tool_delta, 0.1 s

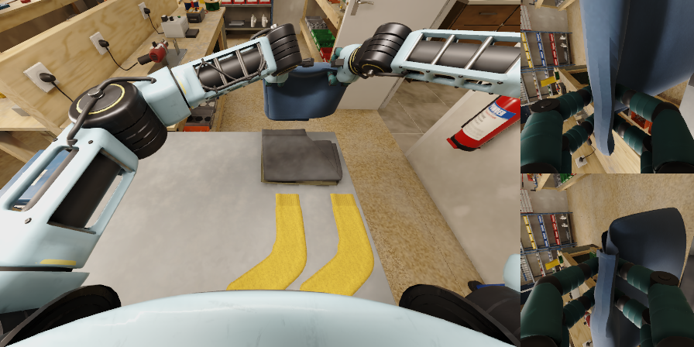R 237 261 573, -1 54 84, -2 84 -54, 1, tips 18 -10 129, 19 7 129, -19 5 129, -19 -13 129. L 43 261 573, 0 54 84, 1 84 -54, 4, tips 19 9 128, 19 -11 129, -19 -11 131, -19 7 129. Base. Head 0 55. Camera 662, 0 82 57, 100 0 0

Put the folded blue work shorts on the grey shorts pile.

R502513506498500500499t500525485i500466474m500467474r500534478 L501512505498500500496t500477486i500536475m500538472r500465474 B500500500
